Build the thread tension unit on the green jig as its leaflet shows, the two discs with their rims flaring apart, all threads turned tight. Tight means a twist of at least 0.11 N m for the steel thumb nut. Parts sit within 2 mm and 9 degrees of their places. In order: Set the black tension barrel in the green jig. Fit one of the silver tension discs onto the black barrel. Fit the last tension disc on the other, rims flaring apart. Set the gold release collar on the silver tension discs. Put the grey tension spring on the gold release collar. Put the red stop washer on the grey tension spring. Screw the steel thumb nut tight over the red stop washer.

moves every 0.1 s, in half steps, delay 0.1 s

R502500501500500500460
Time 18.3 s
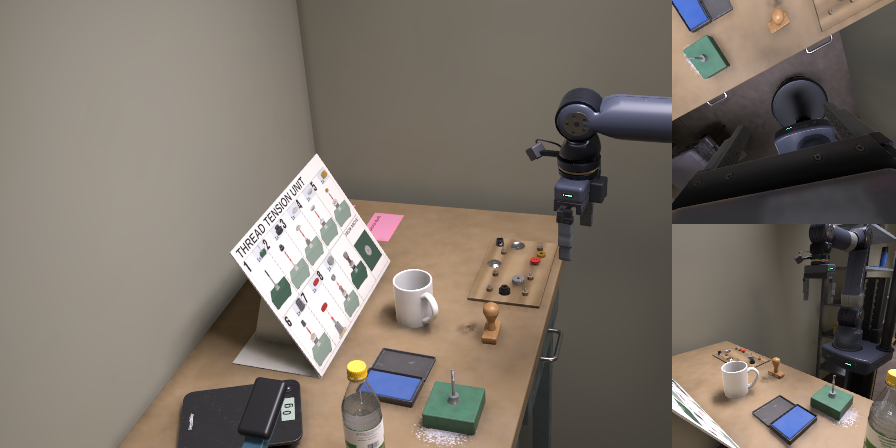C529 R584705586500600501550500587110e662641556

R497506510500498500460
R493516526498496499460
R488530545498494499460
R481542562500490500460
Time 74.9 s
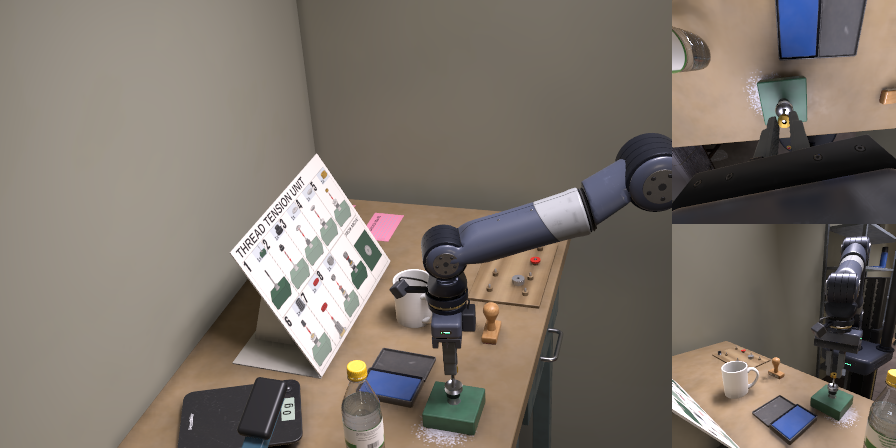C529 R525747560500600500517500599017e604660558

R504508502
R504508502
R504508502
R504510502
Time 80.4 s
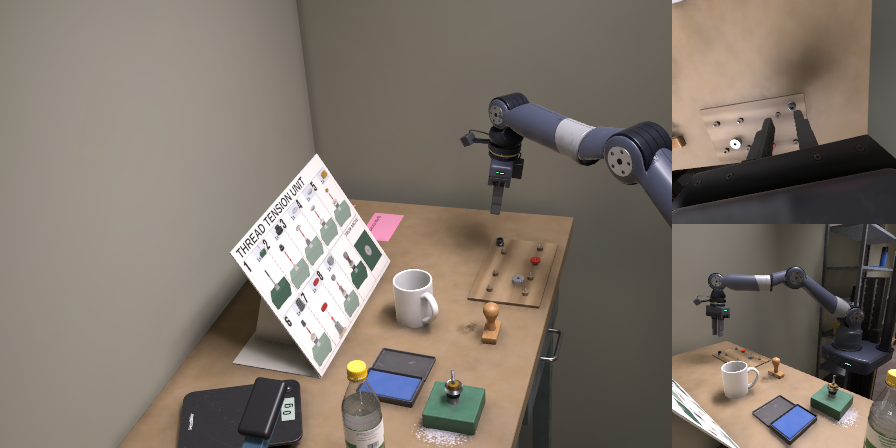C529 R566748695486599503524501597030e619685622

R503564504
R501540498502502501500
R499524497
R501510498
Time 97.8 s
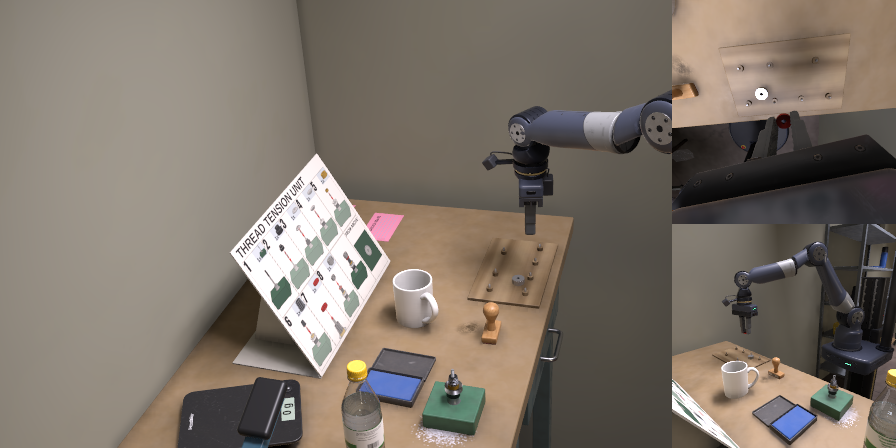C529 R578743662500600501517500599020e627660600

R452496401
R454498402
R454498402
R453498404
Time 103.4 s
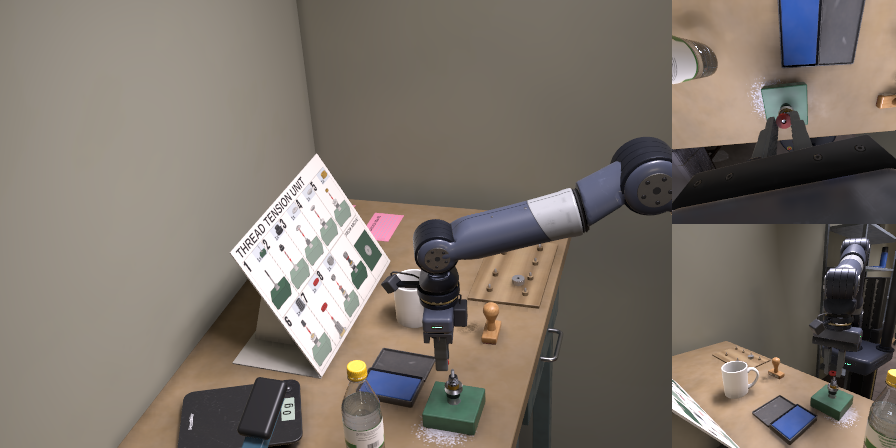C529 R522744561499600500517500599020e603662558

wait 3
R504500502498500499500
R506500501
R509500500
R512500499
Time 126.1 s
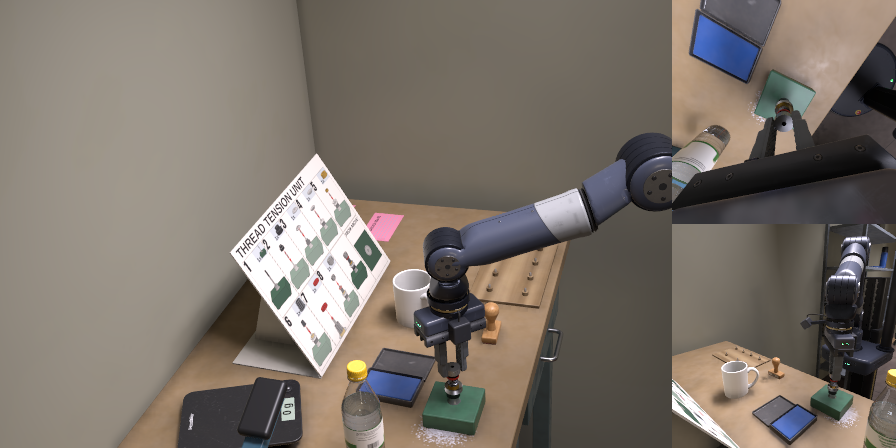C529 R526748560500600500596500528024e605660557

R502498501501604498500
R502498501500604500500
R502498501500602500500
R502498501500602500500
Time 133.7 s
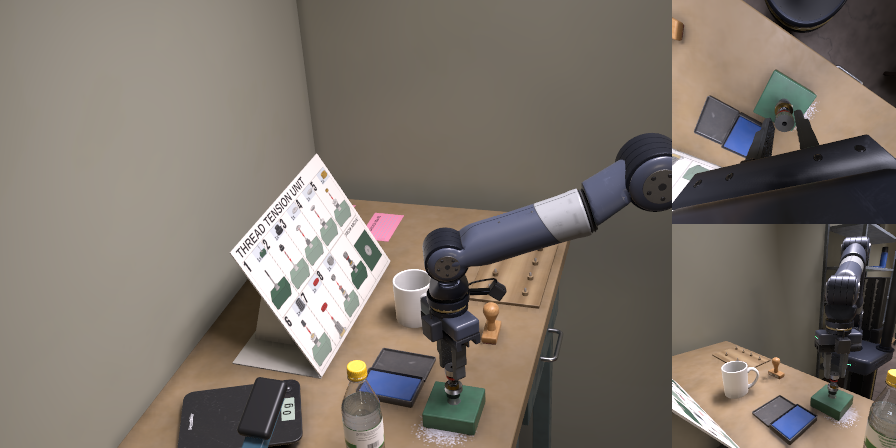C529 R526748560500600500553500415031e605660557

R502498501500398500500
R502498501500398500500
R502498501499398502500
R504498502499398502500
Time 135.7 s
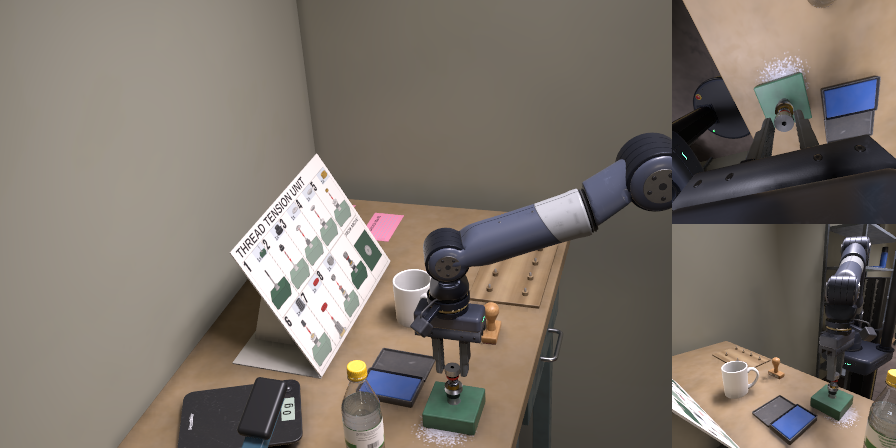C529 R526748560500600500403500526031e605660557

R502498501499398502500
R504498502499398502500
R504498502500400500500
R502498501500414500500
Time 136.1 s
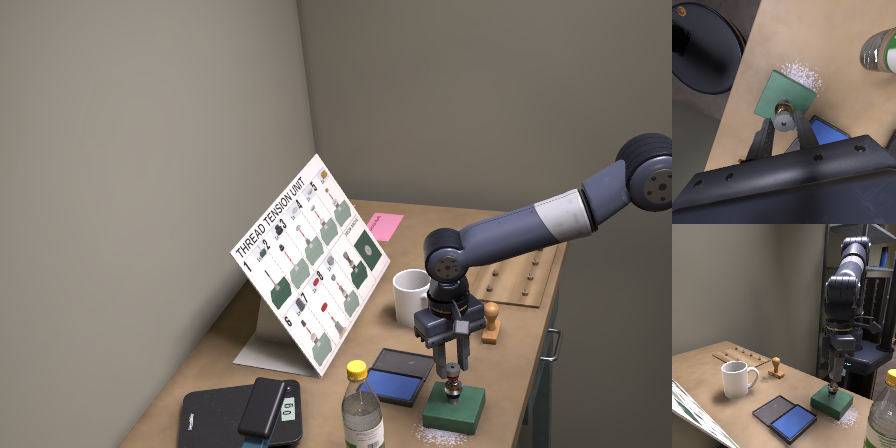C529 R526748560500600500413500451031e605660557

R502498501499432502500
R504498502499462502500
R504498502500488500500
R502498501500498500500
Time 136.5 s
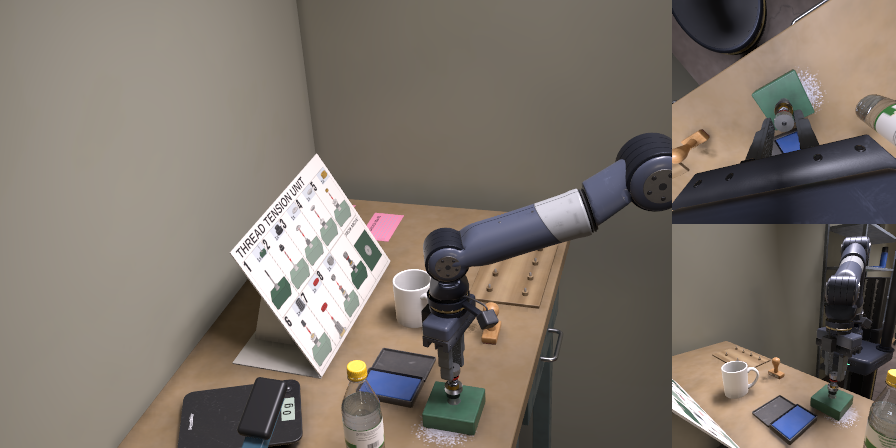C529 R526748560500600500448500415031e605660557

hold
R503498499500506500489
R503498499500530500500
R502498501500556500500
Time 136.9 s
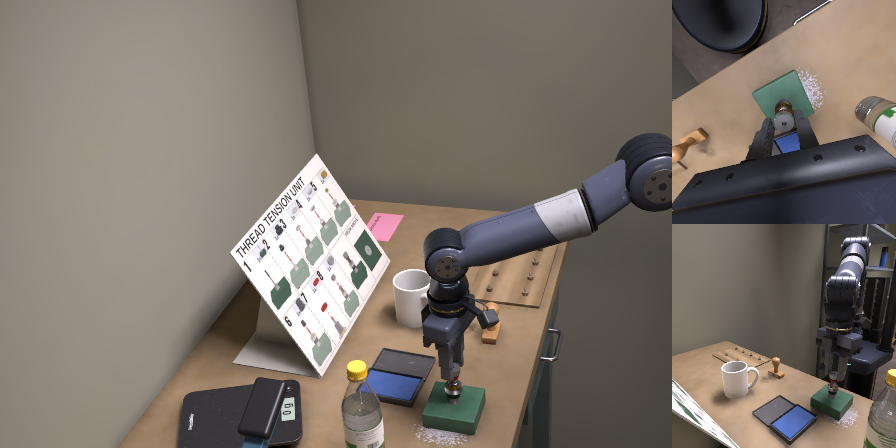C529 R526748560500600500447500415028e605660557

R502500501500580500500
R502500501500596500500
R502500501500602500493
R502498501501602498504
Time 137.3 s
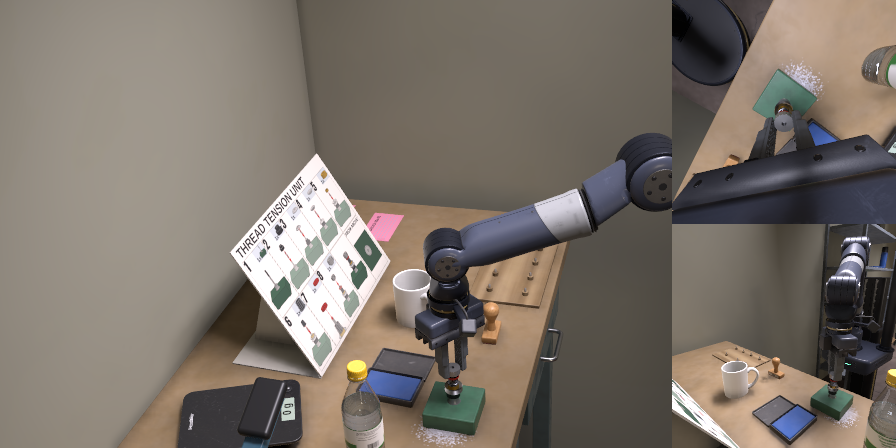C529 R526748560500600500410500456025e605660557

R502500501501602498500
R502500501500602500500
R502500501500604500500
R502500501500604500500
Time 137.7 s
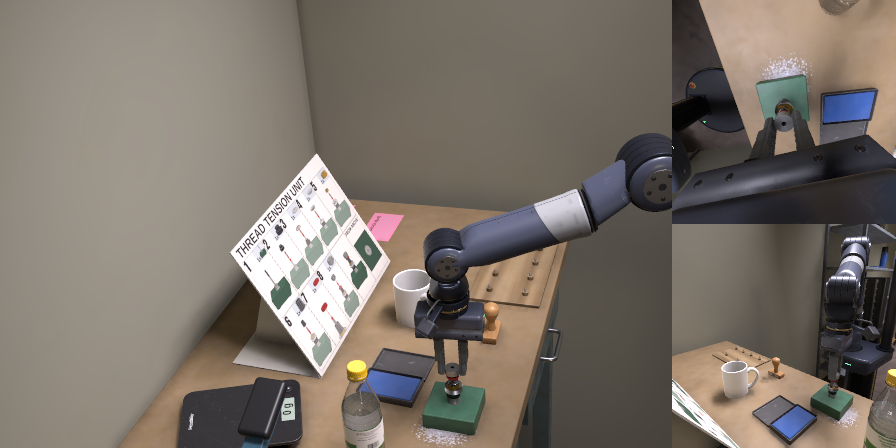C529 R526748560500600500405500532025e605660557

R502500501501604498500
R502500501501600498500
R502498501500602500500
R502500501500602500500
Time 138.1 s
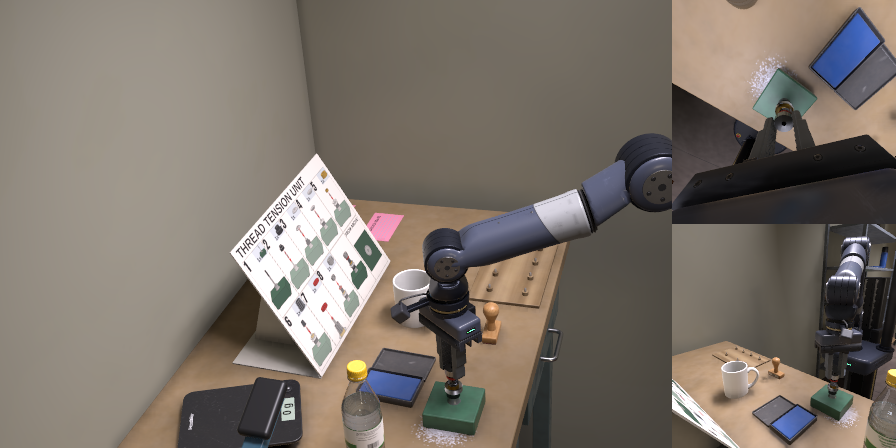C529 R526748560500600500455500590025e604660557

R502498501500604500500
R502498501500604500500
R502498501500602500500
R502498501501602498500
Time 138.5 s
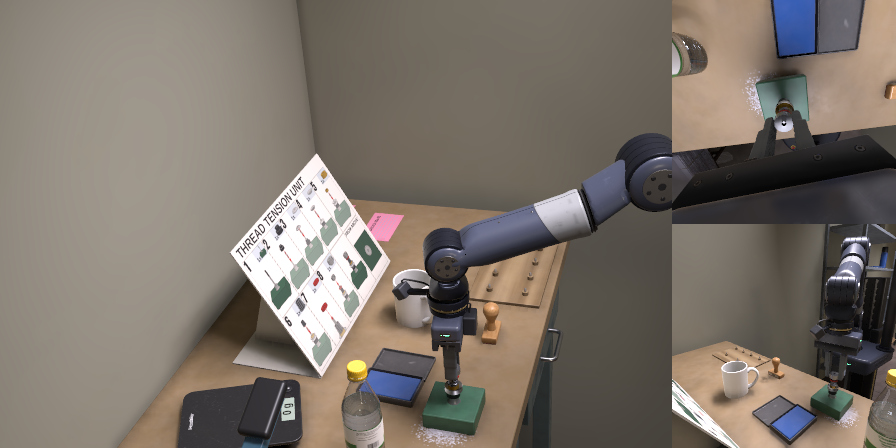C529 R526748560500600499531500595025e605660558

R502498501501602498500
R502500501502604501500
R502498501502602501500
R503498499500602500500
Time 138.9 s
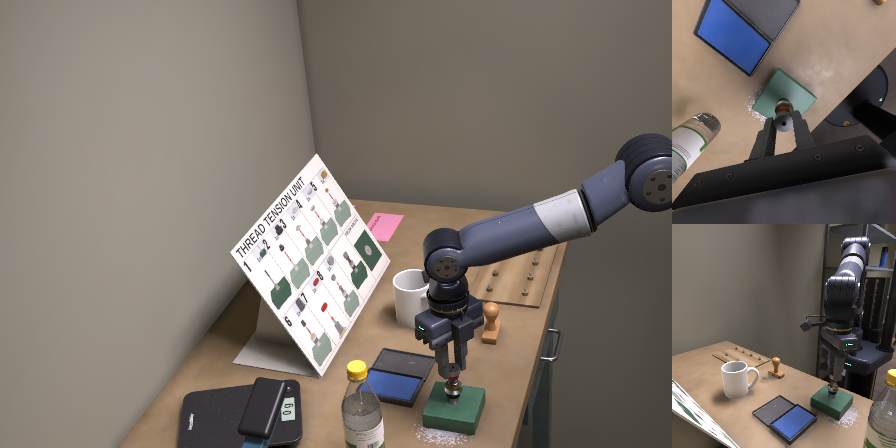C529 R526748560500600500589500545025e604660557

R503498499500602500500
R503498499500602500500
R502498501500602500500
R502498501500600500500
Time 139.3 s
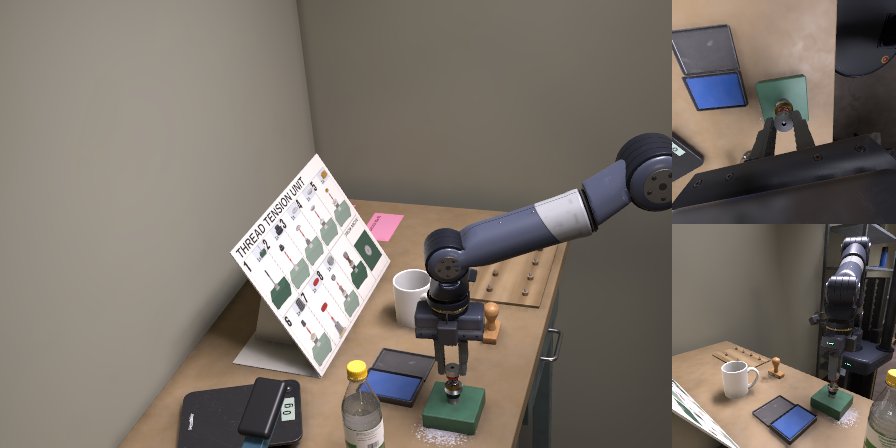C529 R526748560500600500595500469025e605660557

R502498501501602498500
R502498501501602498500
R502498501500588500500
R502498501500564500510
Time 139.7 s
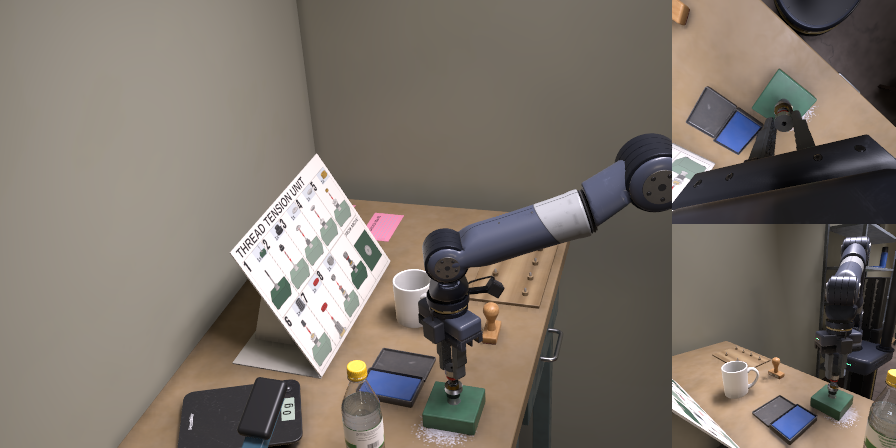C529 R526748560500600500547500412025e604660557

R502498501500510500506
R502500501499456502500
R503500499499420502500
R504498502500404500500
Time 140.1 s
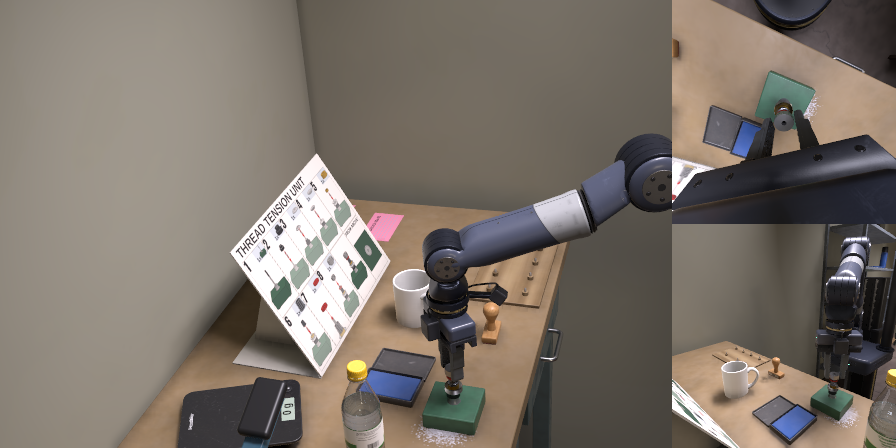C529 R526748560500600500538500407031e604660557

R504498502500396500500
R502498501499396502500
R502498501499394502500
R502498501500394500500
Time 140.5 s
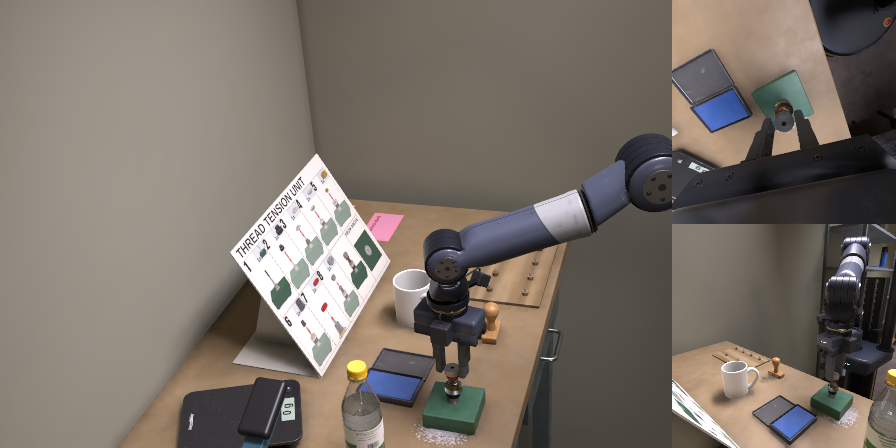C529 R526748560500600500591500459031e605660557

R504498502500396500500
R504498500498396499500
R502498501497396501500
R502498501499396502500
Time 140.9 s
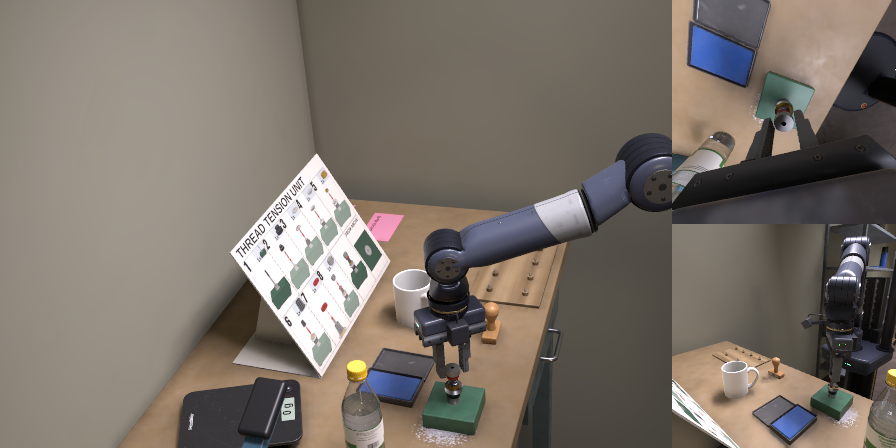C529 R526748560500600500593500537031e605660557

R504498502500396500500
R502498501500396500500
R502500501499394502500
R502498501499396502500
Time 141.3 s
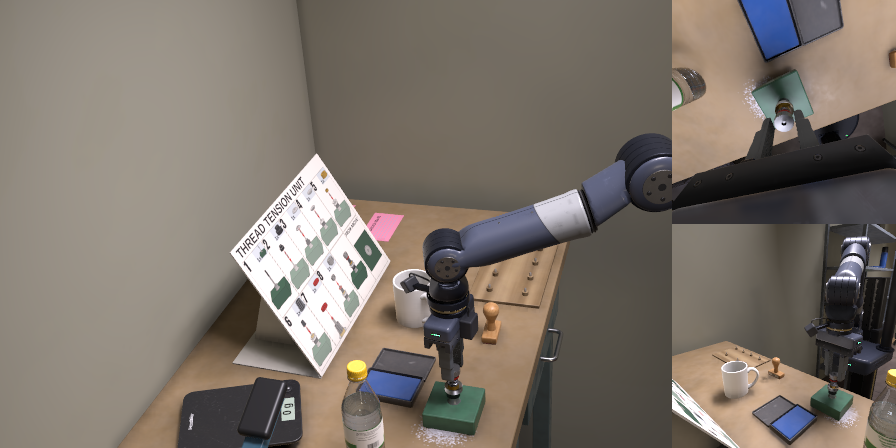C529 R526748560500600500539500592031e604660557

R504498502500396500500
R504498502500396500500
R502498501500396500500
R502498501499400502500
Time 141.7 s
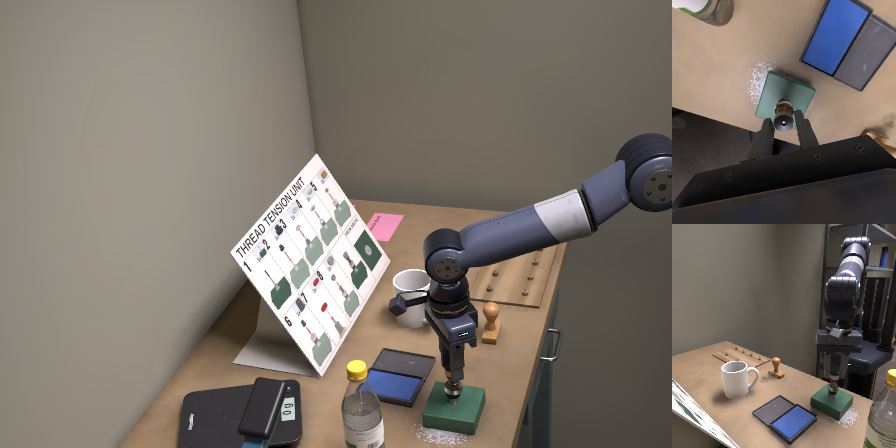C529 R526748560500600500461500592031e605660557

R503498499499414502500
R504498502500436500485
R502498501500490500500
R502500501500544500500
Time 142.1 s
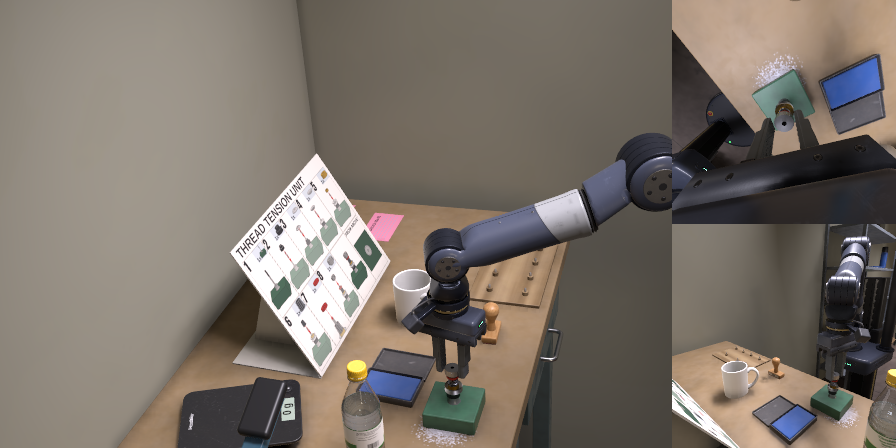C529 R526748560500600500414500551030e605660557

R502498501500578500500
R502498501500594500500
R502498501500600500500
R502498501500600500500
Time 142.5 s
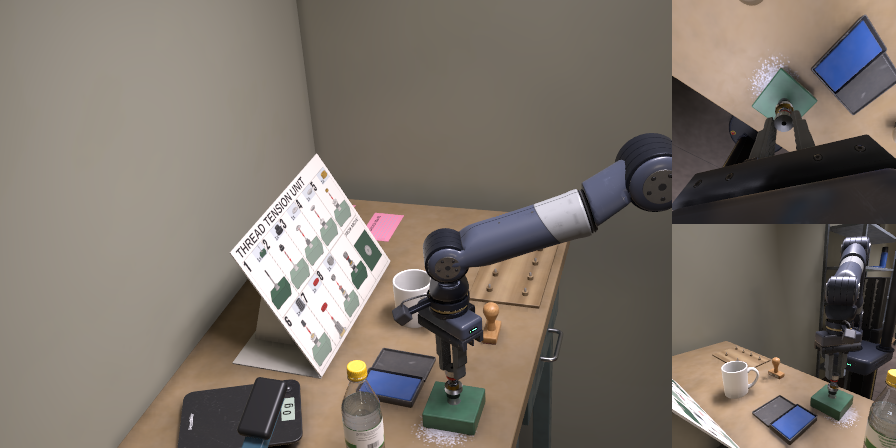C529 R526748560500600500449500586025e605660557

R502498501501600498500
R502498501501600498500
R502498501500600500500
R502498501502600501500
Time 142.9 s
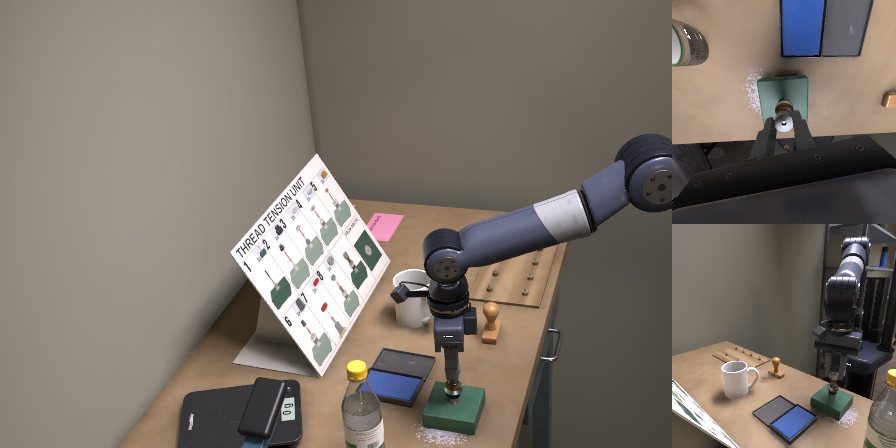C529 R526748560501600500523500597025e604661557

R502498501502600501500
R502498501500600500500
R502498501500600500500
R502498501500598500500
